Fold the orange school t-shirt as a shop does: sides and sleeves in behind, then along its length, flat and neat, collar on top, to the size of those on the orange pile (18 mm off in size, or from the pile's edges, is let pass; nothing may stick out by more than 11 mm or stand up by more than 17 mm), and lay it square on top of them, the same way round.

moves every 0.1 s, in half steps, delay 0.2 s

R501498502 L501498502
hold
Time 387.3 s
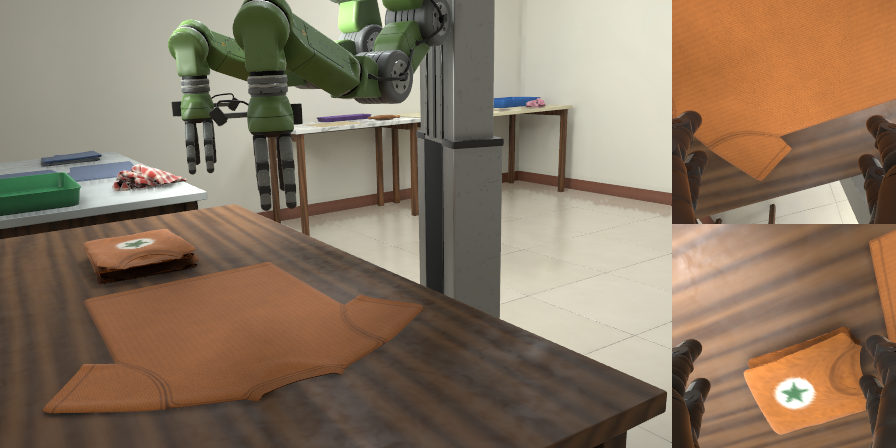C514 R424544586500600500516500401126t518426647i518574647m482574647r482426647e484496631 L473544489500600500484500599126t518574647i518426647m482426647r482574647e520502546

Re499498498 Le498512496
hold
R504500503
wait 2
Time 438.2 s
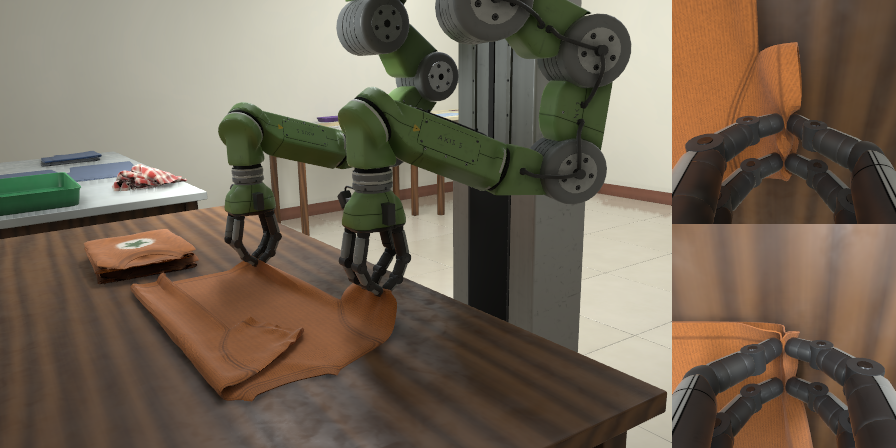C514 R455585540500600500587500550000t518492645i518509644m482508645r482492645e521536576 L510580477500600500587500550000t518508645i518492645m482492645r482509645e584539484

R487488493 L466472479
R486490491 L464474479498500501500
R485490492 L461476478
R485490492 L458478477
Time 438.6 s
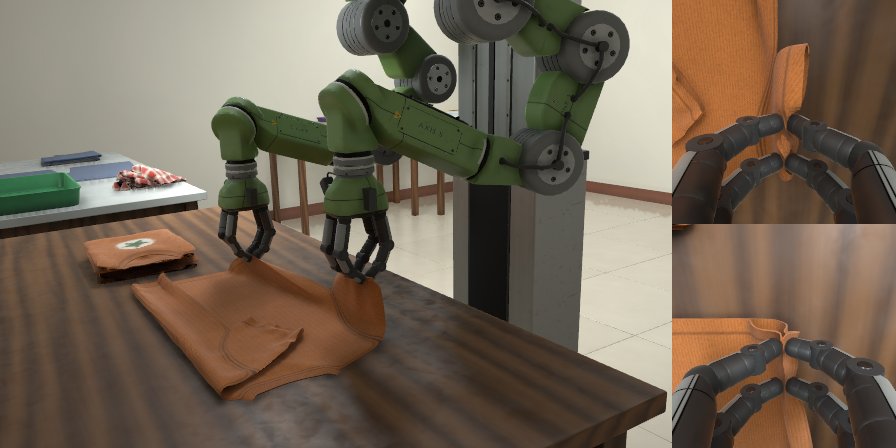C514 R452582538500600500587500550000t518492645i518509644m482508645r482492645e519535574 L503572473500600500587500550000t518508645i518492645m482492645r482509645e575536485

R485492492 L457482475
R486496491 L457488475
R486498491 L459494474
R489500492499500503500 L460500476497500504500
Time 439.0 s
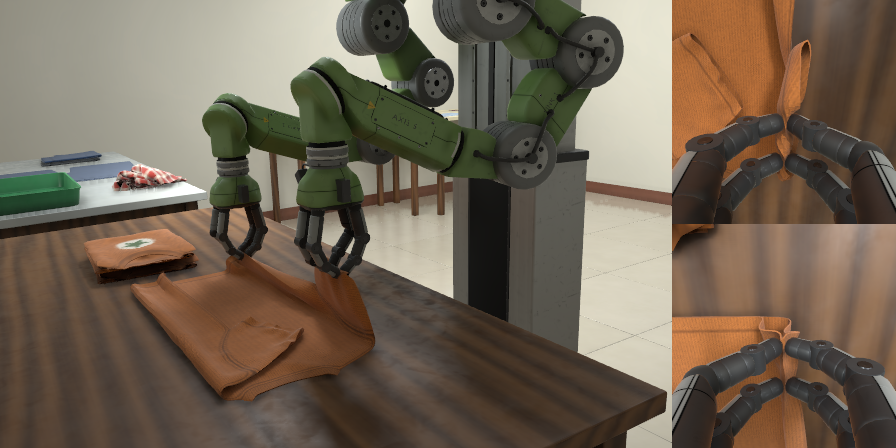C514 R448581536500600500586500550000t518492645i518509644m482508645r482492645e515534572 L493568467500600500587500550000t518508645i518492645m482492645r482509645e565533484

R489502492497500506500 L464506479497500506500
R489504492497500506500 L467512481497500506500
R488504495497500506500 L468516483497500506500
R490506494497500506500r500518491 L470520482497500506500e484514495
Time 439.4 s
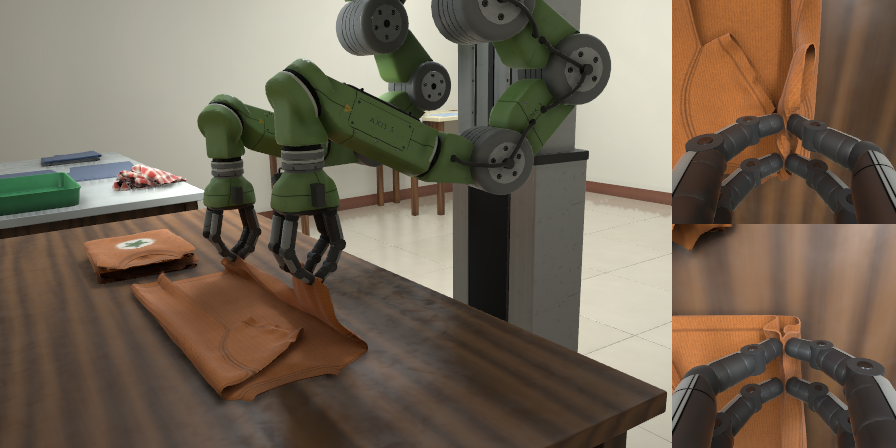C514 R445581534498600499586502550000t518492645i518508644m482508645r482492645e513535571 L485569462498600499587502550000t518508645i518492645m482492645r482509645e556534482

R493508495497500506500 L473522483497500506500
R493506495497500506500 L476524485495500507500
R494508497496500505500 L480524488495500507500
R494506497496500505500 L481524490497500506500
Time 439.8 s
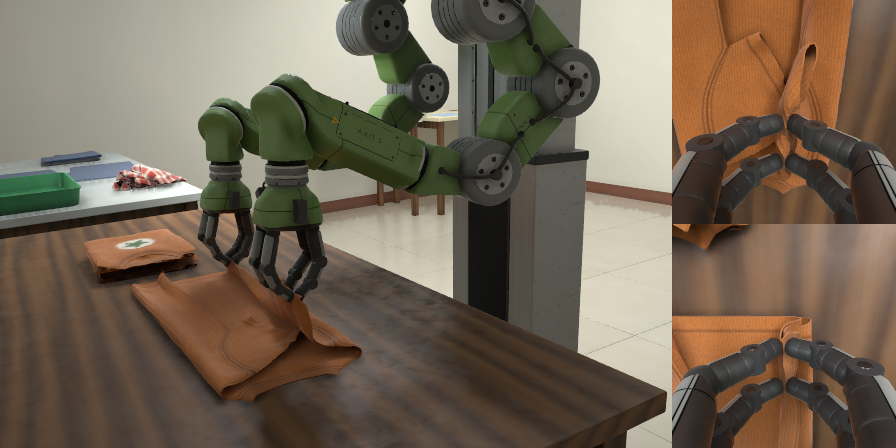C514 R443582533494600497586507550000t518492645i518508644m482508645r482492645e513537571 L478573459495600497586506550000t518508645i518492645m482492645r482509645e551537481

R496508497498500505500m500481491 L484524491498500505500
R496506497498500505500 L487522493498500505500
R497506499497500504500 L490518494496500505500
R497506499497500504500 L493516495497500504500
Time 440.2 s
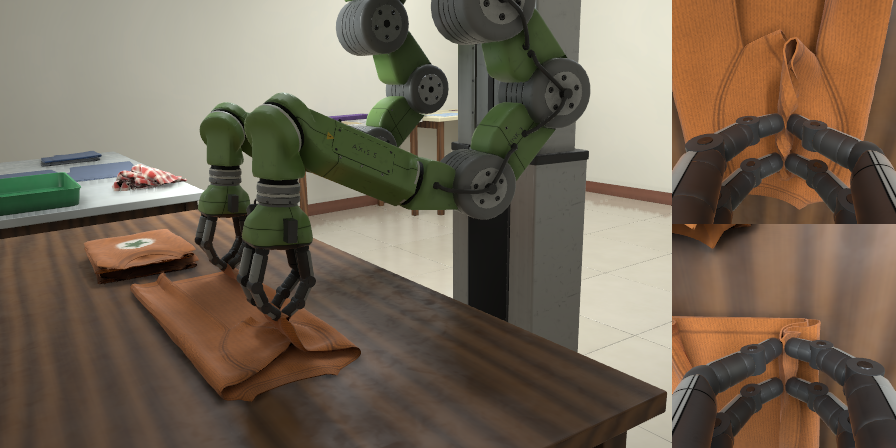C514 R441585532490599495586511550000t518492645i518508644m482508645r482492645e513539571 L473580456491599495586511550000t518508645i518492645m482492645r482509645e549542480

R499506498 L494516497497500504500
R500504500499500503500 L496514497497500504500
R500502500497500504500 L496512497
R500502500 L496508497499500503500
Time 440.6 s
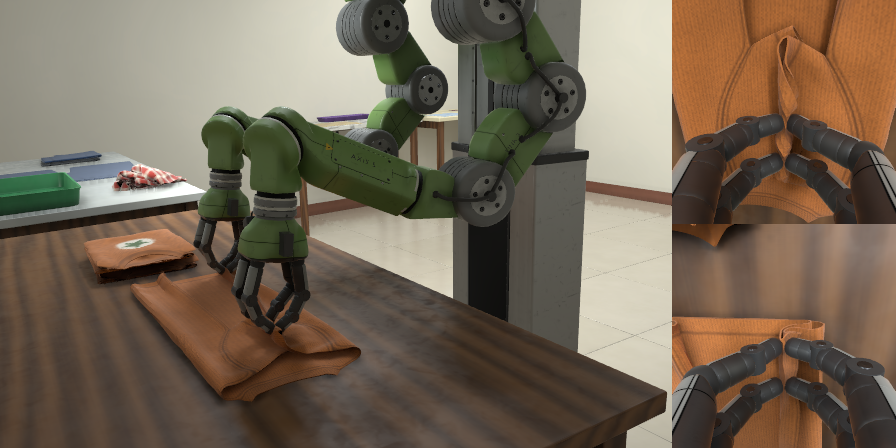C514 R440586532488599493586514550000t518492645i518508644m482508645r482492645e514540572 L471584454488599493586514550000t518508645i518492645m482492645r482509645e549545480

R500502500 L497506499499500503500
L500504500
L500502500
R503500501
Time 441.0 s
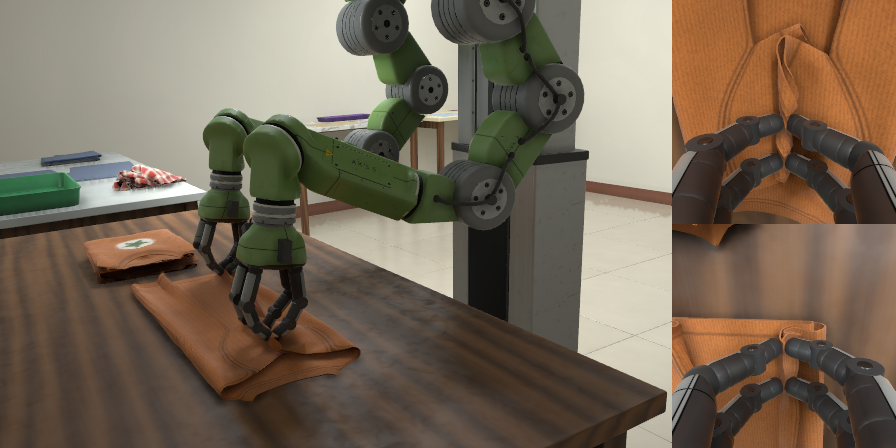C514 R440587531487599492586515550000t518492645i518508644m482508645r482492645e514541572 L470586454487599492585515550000t518508645i518492645m482492645r482509645e549546480

L503500501
hold
hold
hold
hold
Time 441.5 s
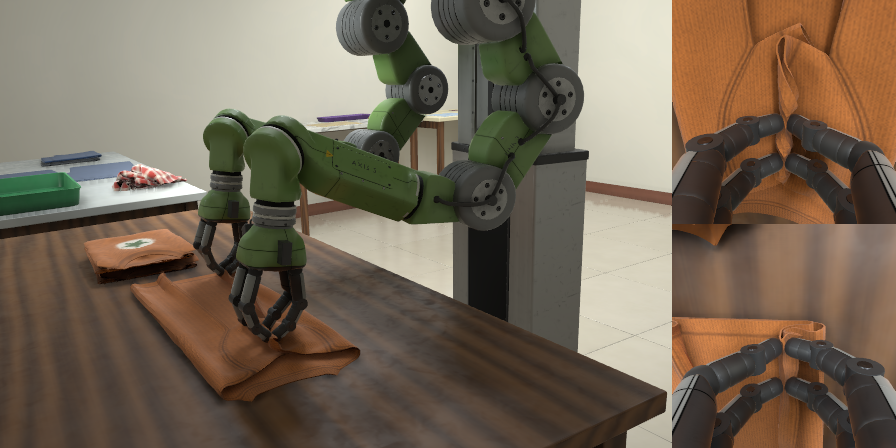C514 R440587531487599492585515550000t518492645i518508644m482508645r482492645e515541572 L470586454487599492585516549000t518508645i518492645m482492645r482509645e549546480

Lt500500501i500495500m500495500r500499501
hold
Li500495500
Li500494501m500494501r500500501
Li500493501m500494501
Li500493501m500494501
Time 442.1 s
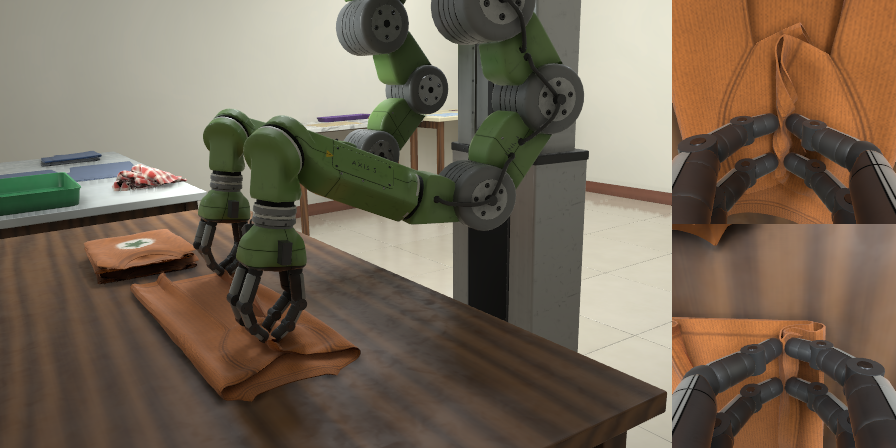C514 R440587531487599492585515550000t518492645i518508644m482508645r482492645e515541572 L470586454487599492585516549005t518508646i518487645m482488645r482508646e549546480

Li500493501m500494501
Li500493501m500494501
Li500493500m500494500
Li500493500m500494500
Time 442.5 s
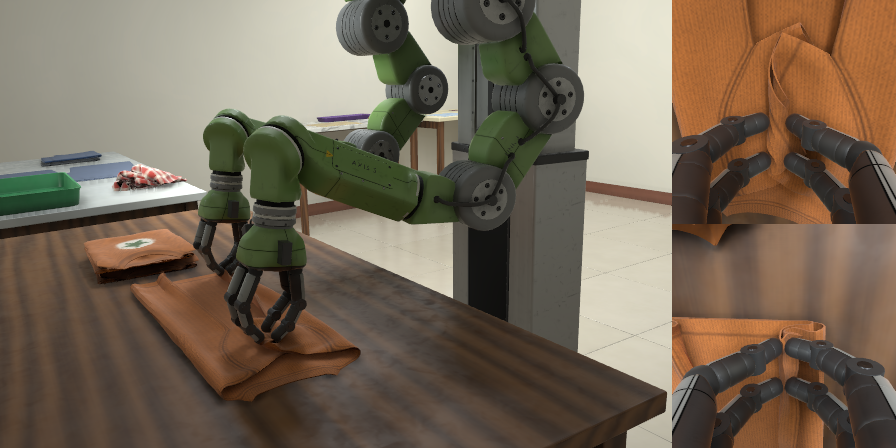C514 R440587531487599492585515550000t518492645i518508644m482508645r482492645e515541572 L470586454487599492585516549013t518508646i518480646m482481646r482508647e549546480

Li500493500m500494500
Li500493500m500493500
Lm500493500
Rt500494501i500498501m500500502r500496501
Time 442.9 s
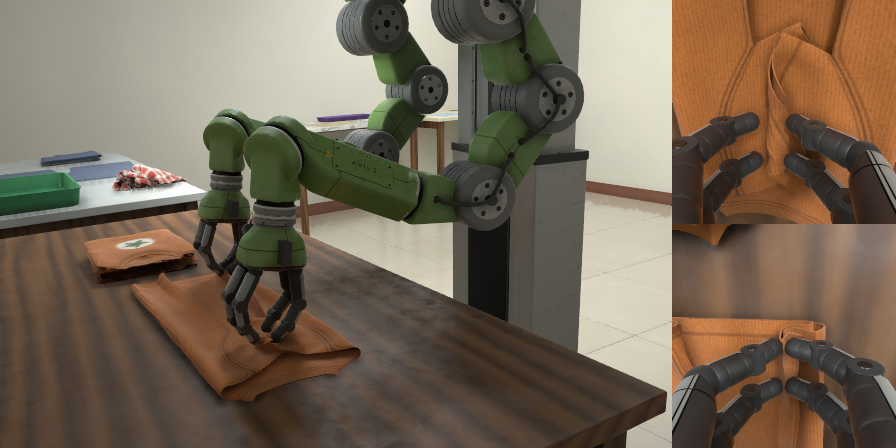C514 R440587531487599492585515550000t518492645i518508644m482508645r482492645e515541572 L470586454487599492585516549020t518508646i518472646m482475646r482508647e549546480

Rt500491501r500495500
Rt500491501r500495500
Rt500490501i500501502r500494501 Lm500499500
Rt500490501r500493501
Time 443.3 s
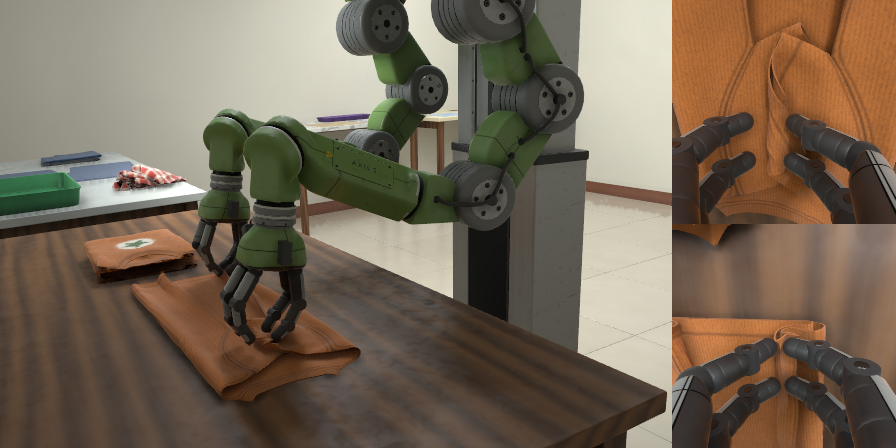C514 R440587531487599492585515550004t518487646i518507645m482508646r482489645e515541572 L470586454487599492585516549025t518508646i518468646m482468646r482508647e549546480

Rt500490501r500493501
Rt500490500r500494501
Rt500492500r500494501
Rr500494501
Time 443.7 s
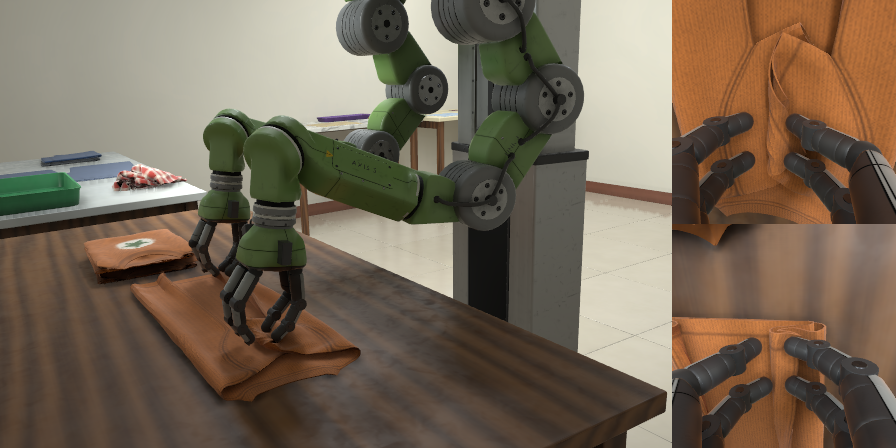C514 R440587531487599492585515550018t518474647i518508647m482508647r482481646e515541572 L470586454487599492585516549025t518508646i518468646m482468646r482508647e549546480

Rr500494500
Rr500494500
Rr500494500
Rr500494500
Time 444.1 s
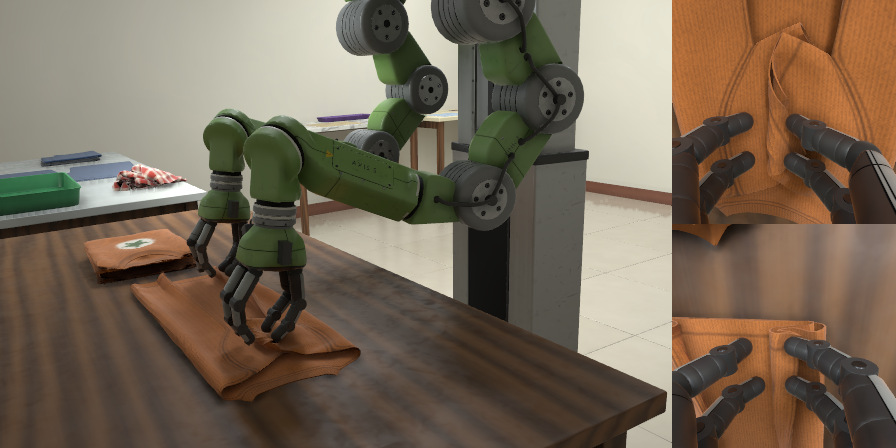C514 R440587531487599492585515550025t518467647i518508647m482508647r482475647e515541572 L470586454487599492585516549025t518508646i518468646m482468646r482508647e549546480

Rr500495500
hold
hold
hold
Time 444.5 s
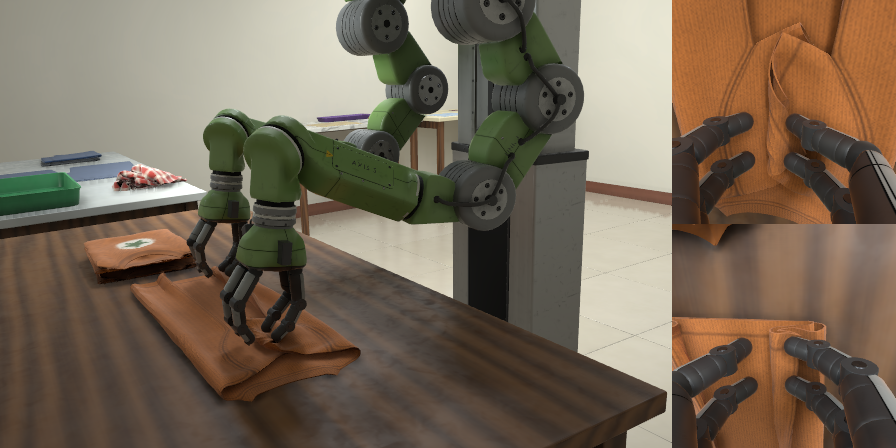C514 R440587531487599492585515550025t518467647i518508647m482508647r482468647e515541572 L470586454487599492585516549025t518508646i518468646m482468646r482508647e549546480

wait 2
L500500500
R500498500499500503500
L499498498499500503500
R499500498499500503500 L496498497497500504500
R496500497497500504500 L494500497497500504500
R494500497496500505500 L494498497498500505500
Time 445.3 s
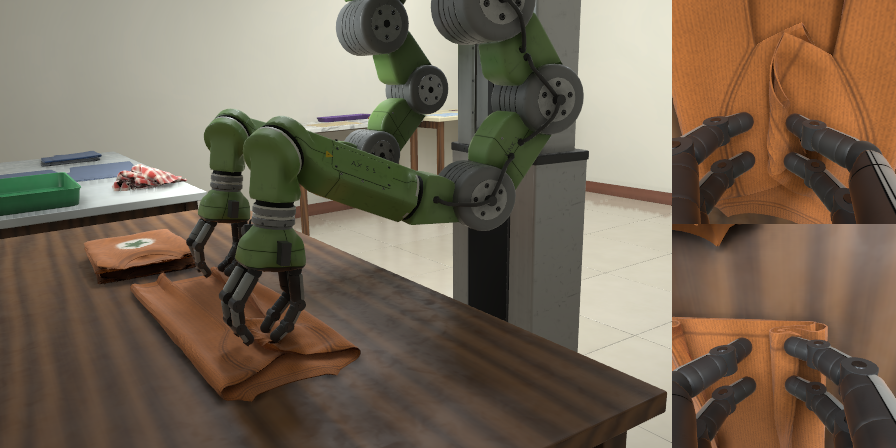C514 R440587531486599492585516550025t518467647i518508647m482508647r482467647e515541572 L470586454486599492585516549025t518508646i518468646m482468646r482508647e549547480

R494500497497500506500 L493498495497500506500
R494500497497500506500 L490500494497500506500
R493498495497500506500 L488500495497500506500
R490498494495500507500e504496503 L487498493495500507500
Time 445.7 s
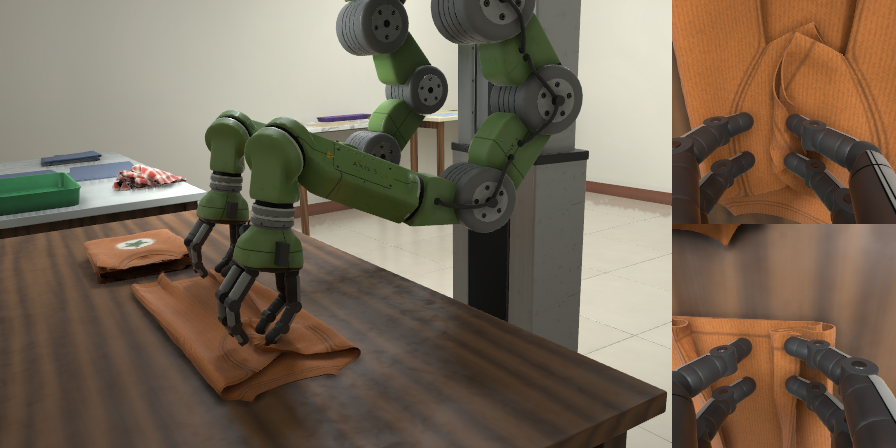C514 R438587530483598490585519549025t518467647i518508647m482508647r482467647e515542572 L468586453483598490585519549025t518508646i518468646m482468646r482508647e549547480

R490500494495500507500e504498503 L486498491495500507500e503500501
R490500494495500507500e503500501 L485498490495500507500e500502500
R489498492495500507500e501506502 L485500490495500507500e500502500
R487498493497500506500 L484498491498500508500
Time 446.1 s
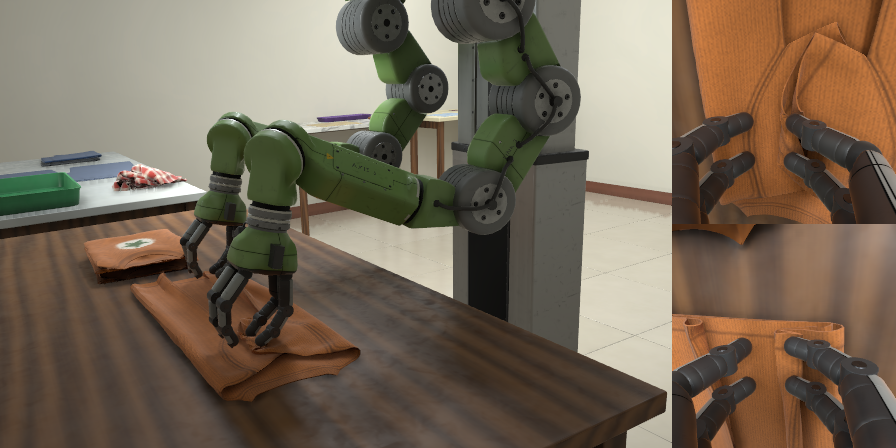C514 R436587529478597487584526549025t518467647i518508647m482508647r482467647e516542573 L464586451478597487584526548025t518508646i518468646m482468646r482508647e549548480

R487498493498500505500 L483496489498500505500
R486500491 L483496489
R486498491 L484496491
R486494491 L482496492
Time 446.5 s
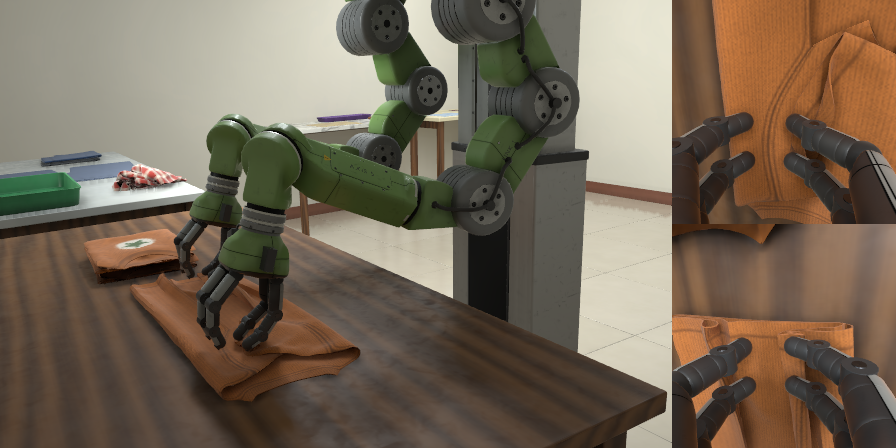C514 R433587527474595484582530548025t518467647i518508647m482508647r482467647e516543572 L460586448473595485582531548025t518508646i518468646m482468646r482508647e548548480

R487492493502500499500 L483492489500500500500
R487488493501500497500 L483488489501500497500
R489484492501500497500 L486486491503500496500
R489480492503500496500 L487484493503500496500
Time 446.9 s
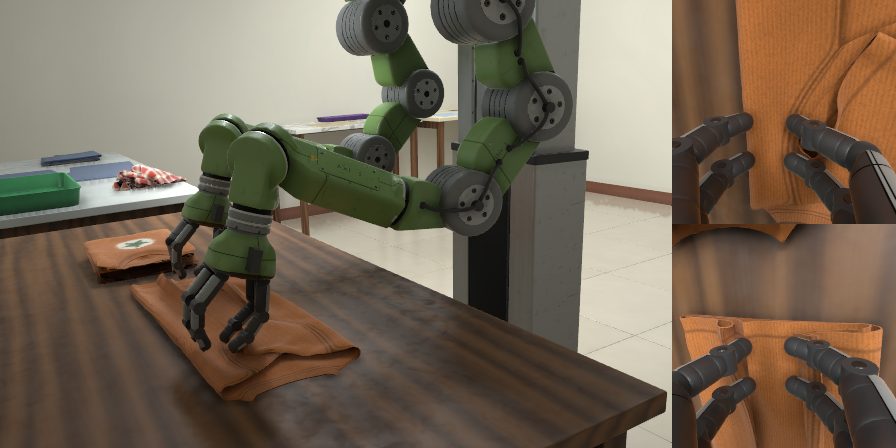C514 R429586525474595485582530548025t518467647i518508647m482508647r482467647e512543570 L456585446473595485582531548025t518508646i518468646m482468646r482508647e543548478

R493478495503500494500 L488482495503500494500
R494474497504500491500 L490478494505500493500
R495474498506500490500 L494476497504500491500
R497472499507500492500 L496474497504500491500e469484489
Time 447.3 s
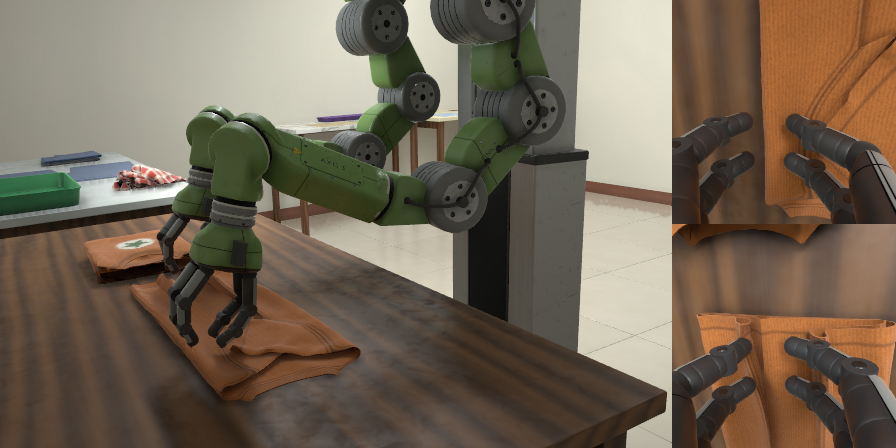C514 R427582524477596486583526548025t518467647i518508647m482508647r482467647e507541568 L453582444477596487584526548025t518508646i518468646m482467646r482508647e537545476

R500474500505500493500 L499474498505500493500e471486488
R500478500503500494500 L500478500505500493500
R500480500503500494500 L500482500503500494500
R502484499503500494500 L499484498502500495500
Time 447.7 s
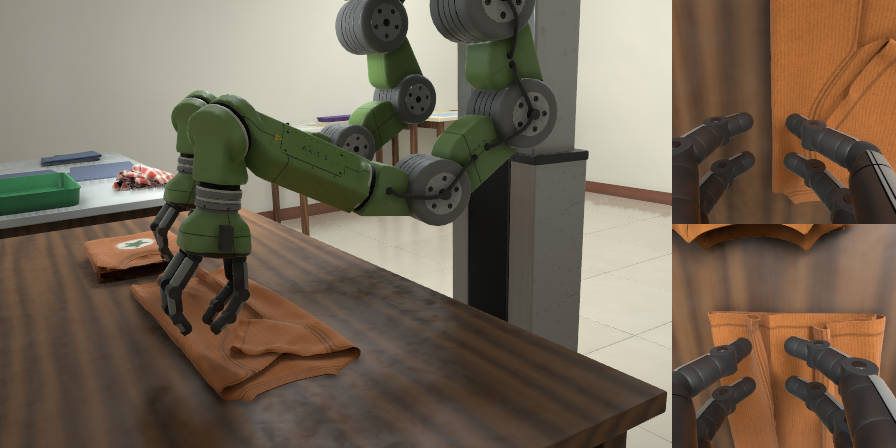C514 R426577523484598491585519549025t518467647i518508647m482508647r482467647e502536565 L452577443483598491585519549025t518508646i518468646m482467646r482508647e531542473

R502490499 L502488499503500496500
R500494500
L501496502
R503496501 L501498502
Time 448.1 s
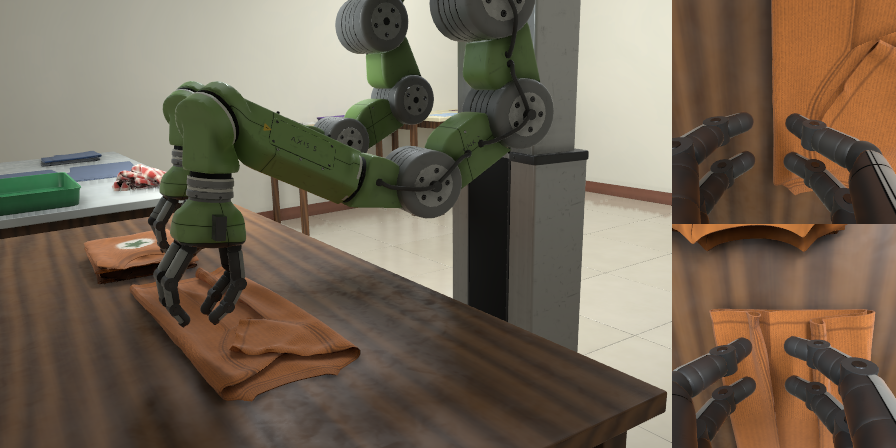C514 R426574523488599493586514550025t518467647i518508647m482508647r482467647e499533563 L452574443487599493586515549025t518508646i518468646m482467646r482508647e528539472

hold
hold
R502500504499502498500t500506500i500516500m500516500r500506500 L501498502t500511500i500513500m500513500r500512500
R503498505499504498500t500502500i500523500m500523500r500502500 L500498504500498500500t500517500i500507500m500507500r500517500
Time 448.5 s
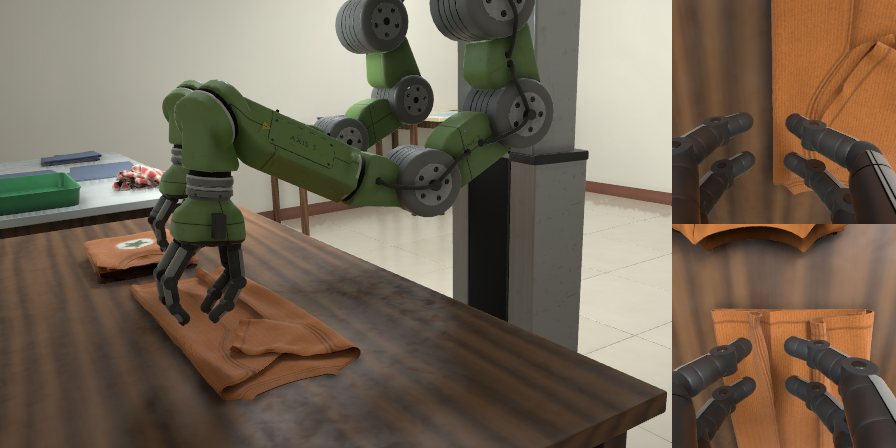C514 R426573523488599493586514550025t518467647i518508647m482508647r482467647e499533563 L452573443487599493586514550025t518508646i518468646m482467646r482508647e527538472

R506498506499506498500 L498498508500496500500t500520500i500500501m500500501r500521500
R509498509501510497500 L497496511500494500500t500514500i500494500m500494500r500515500
R509496513500514496500 L493496513502492499500t500507500
R511496517498516496500 L492496515502490499500
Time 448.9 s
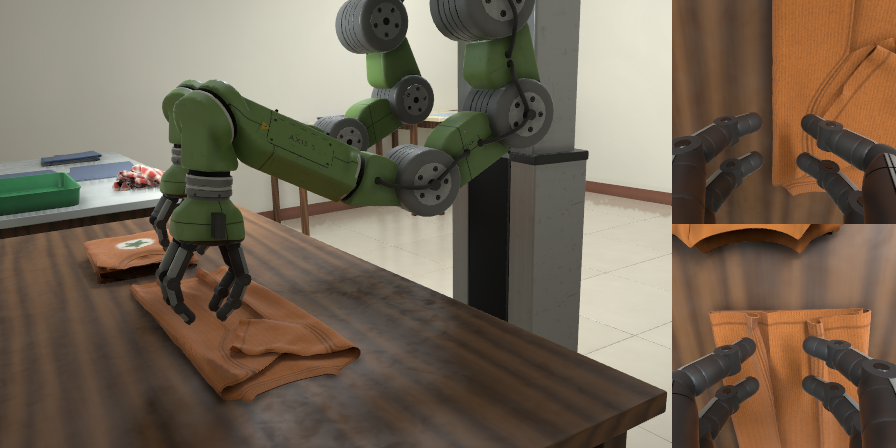C514 R426573524489599493587513547040t518470647i518526647m482526647r482470647e499533564 L451573444488599493585514551033t518524647i518474646m482474647r482522647e527538472

R515498519497518495500 L491494521500488500500
R515498519498520492500 L488494524500488500500
R515496519498524492500 L486494528503486501500
R515498519498528492500 L483494532503484501500
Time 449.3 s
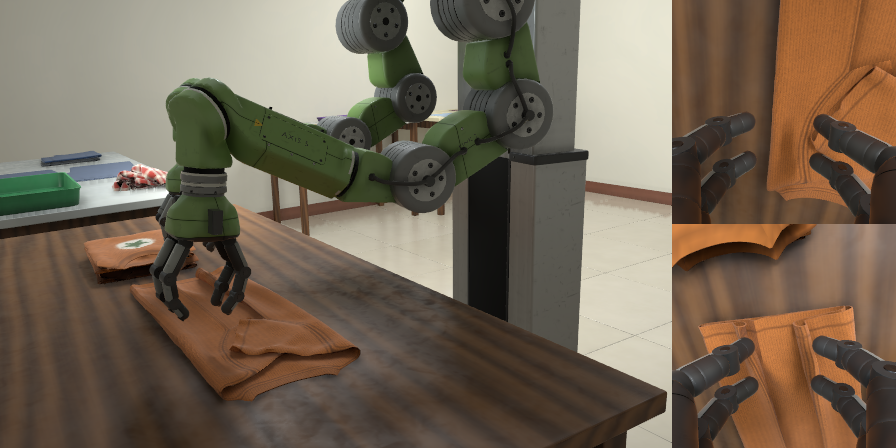C514 R429573527491599493593511536046t518469647i518531647m482531647r482469647e500533565 L449573447489599493581513557046t518531647i518469646m482469647r482531647e526537473

R515498519498530492500 L480494535502482499500
R516498521497530490500 L479494538502480499500
R513498520497532490500 L479494541503480501500
R513500516497534490500 L476494544503478501500
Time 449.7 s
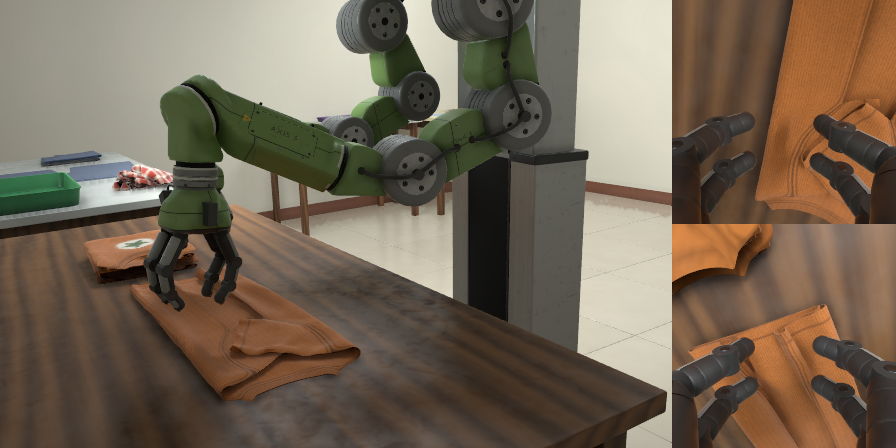C514 R432572531495600492598506516046t518469647i518531647m482531647r482469647e502533566 L445572454490599493573512567046t518531647i518469646m482469647r482531647e523534475

R513502516496534488500 L473494546503476501500
R510504515496534488500 L472496549503476501500
R508504511496536488500 L471496552502476499500e471486513
R507502510496536488500e497496504 L469496553502474499500e466488516
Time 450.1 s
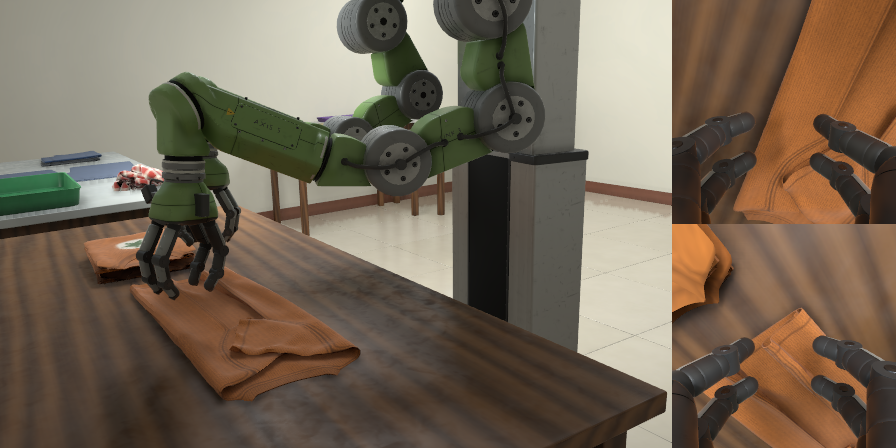C514 R435572535501599490600498491046t518469647i518531647m482531647r482469647e503533568 L440571464492599493561511579046t518531647i518469646m482469647r482531647e518531477

R506504508496536488500e499498503 L468498555504474500500
R506506506497536490500e497504504 L467498556504474500500
R506506503497536490500 L467500556503472501500
R504504503496534488500 L468500555503472501500
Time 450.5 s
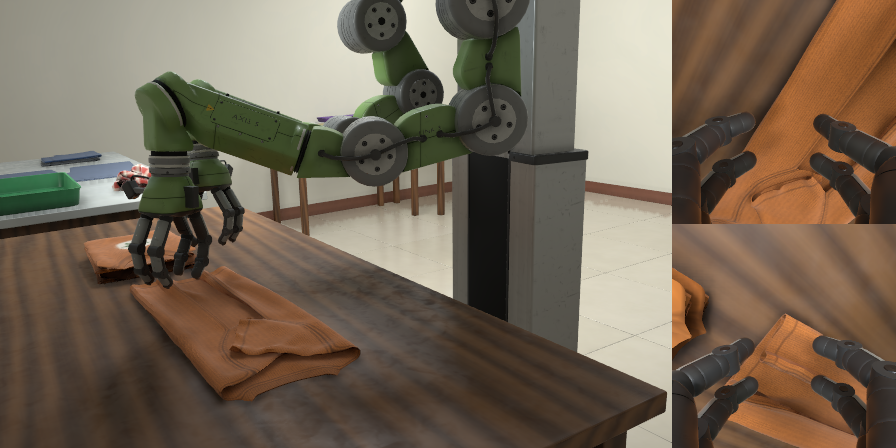C514 R436573537505599486594490467046t518469647i518531647m482531647r482469647e503533569 L433570474494600493547509588046t518531647i518469646m482469647r482531647e511527481

R504506503496532488500e496500502 L470500554503472501500
R503506501497532490500 L471502552503472501500
R502506499498530492500 L471504552504474503500
R502508499496528493500 L473506548504474503500
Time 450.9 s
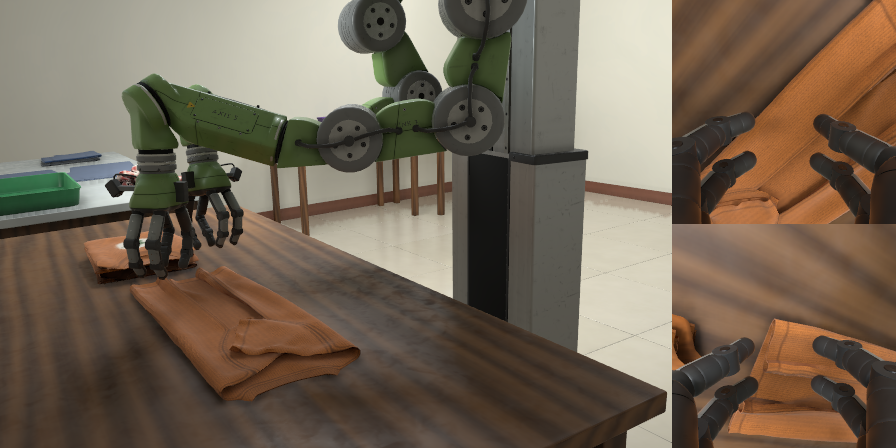C514 R437575538509598481581482444046t518469647i518531647m482531647r482469647e502534569 L426571486496600494527507596046t518531647i518469646m482469647r482531647e503522485

R502506499496524493500 L474506545503474501500
R502506499499522494500 L477506542504474500500
R501504497499520494500 L477508537503474501500
R501504497497518495500 L480508535503476501500e474490516
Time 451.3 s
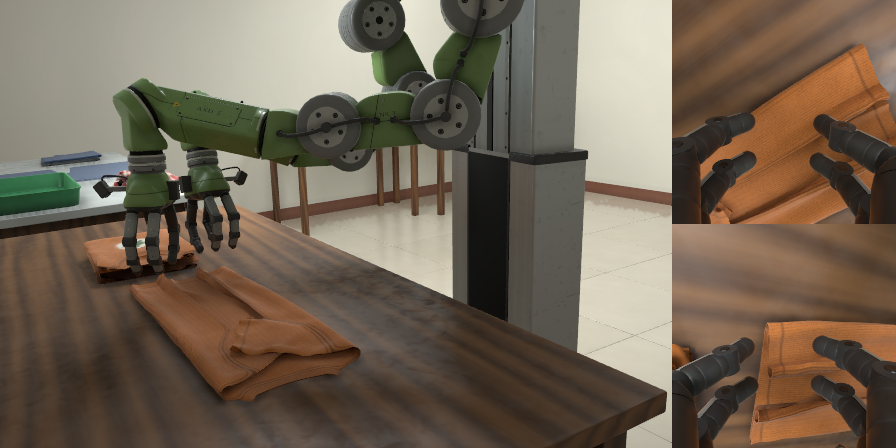C514 R437577537511597476563475427046t518469647i518531647m482531647r482469647e502537570 L419572499498600495504505600046t518531647i518469646m482469647r482531647e496518490

R502502499498514496500e501504502 L485508531503476501500e478494514
R504502498499510498500 L486510525503478501500
R504500498499506498500 L487508523504480503500
R504500498499504498500 L490512519503480501500
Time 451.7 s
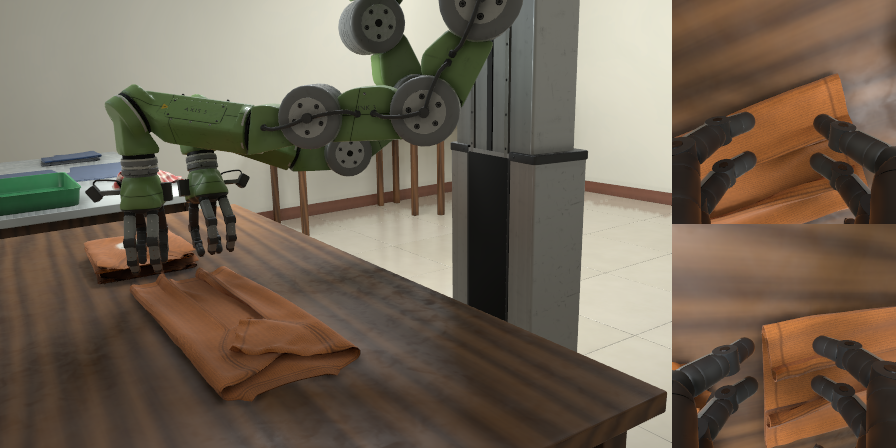C514 R436578537512596474552472420046t518469647i518531647m482531647r482469647e502538570 L414574506499600496487504599046t518531647i518469646m482469647r482531647e490515494

L492510515503480501500
L493508513503482501500
R502500499 L496510509503486501500
L498508508501488502500
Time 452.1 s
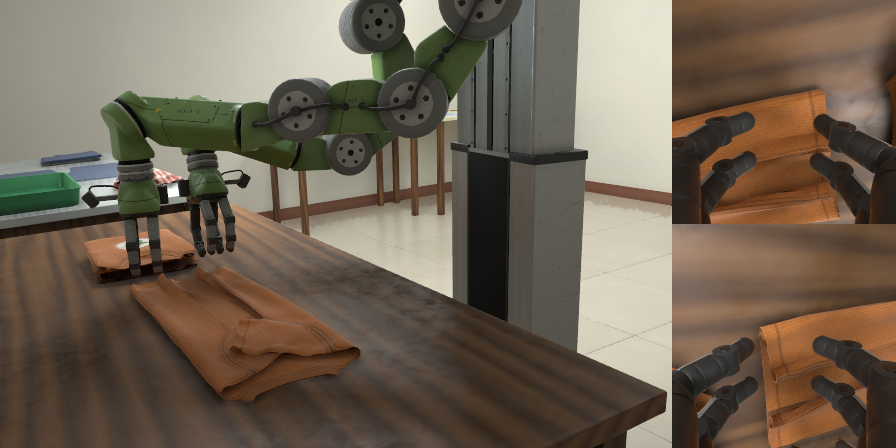C514 R437578537512595473548470417046t518469647i518531647m482531647r482469647e502538570 L411577512500600498469502595046t518531647i518469646m482469647r482531647e487512496

L499508507501488502500
L500506504502490499500
L501504502502492499500
L500504500501494502500
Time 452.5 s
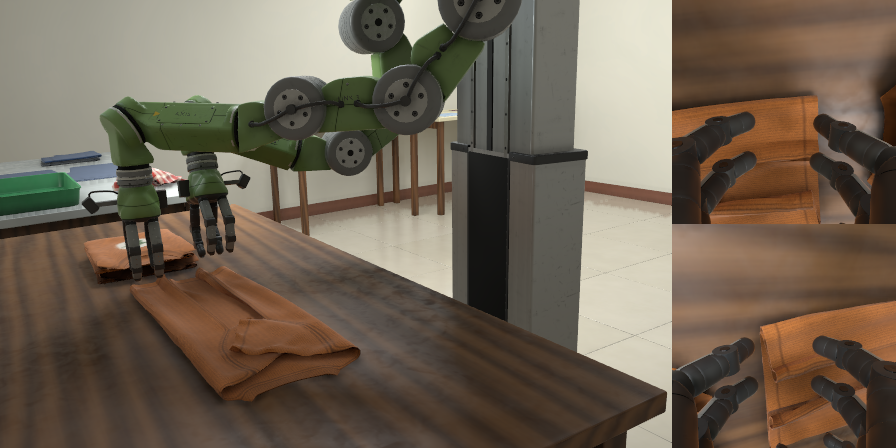C514 R437578537512595473548471418046t518469647i518531647m482531647r482469647e502539570 L410580514500600499460501591046t518531647i518469646m482469647r482531647e485512497

L500502500501496502500
hold
L504498500500498500500
hold
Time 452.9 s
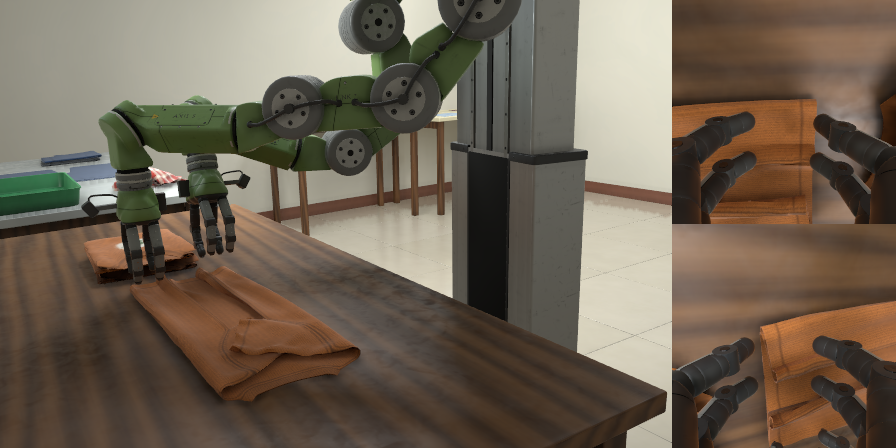C514 R437578537512595473548471418046t518469647i518531647m482531647r482469647e502539570 L409581514500600500455500589046t518531647i518469646m482469647r482531647e484511497

L502498499
hold
hold
hold
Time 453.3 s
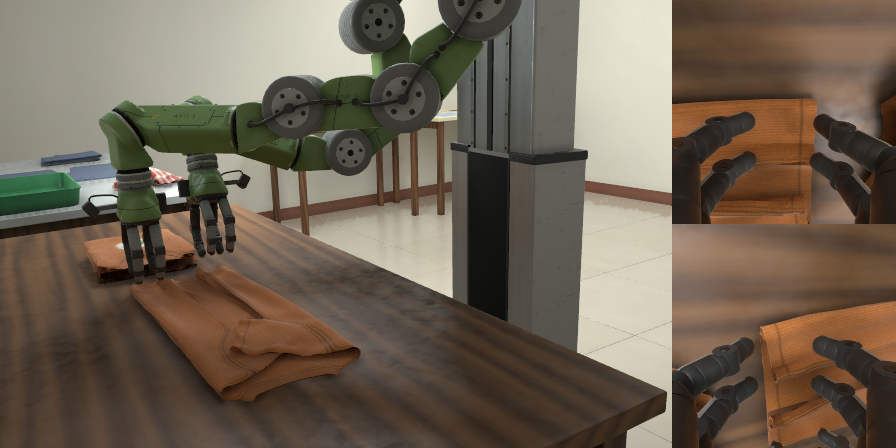C514 R437578537512595473548471418046t518469647i518531647m482531647r482469647e502539570 L409581514500600500454500589046t518531647i518469646m482469647r482531647e484511497

hold
L505496497
R504498498
hold
hold
